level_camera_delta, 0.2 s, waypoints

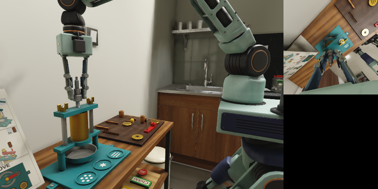R -213 92 561, 0 100 -1, 78 0 62, 28. Base. Camera 339, 0 17 99, 100 -1 0

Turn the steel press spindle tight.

R500502500500601500472 B500500500
